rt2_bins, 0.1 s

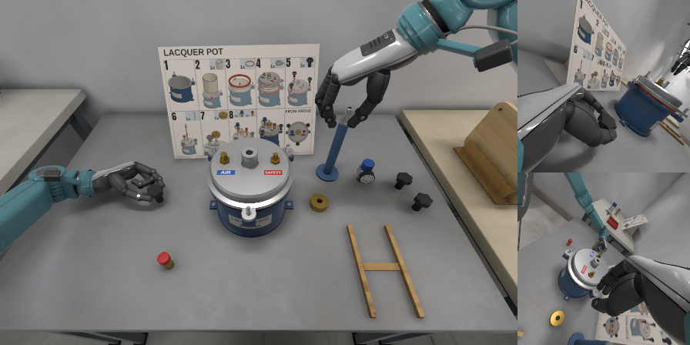R 502 -143 1032, 0 0 -100, 18 98 0, 18, tips 15 30 124, 21 63 125, 4 63 125. L 514 256 813, -43 -87 -26, -90 44 2, 17, tips 13 -25 124, 15 -69 125, 6 -46 63. Base. Head 0 50. Camera 177 0 1281, 64 0 -77, 0 -100 0

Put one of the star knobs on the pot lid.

0 128 128 128 128 128 128 208 128 128 128 128 128 128 128 128 128 128 128 127 128 128 128 250 128 128 128 128 128 128 128 128 128 128 128 128 128 128
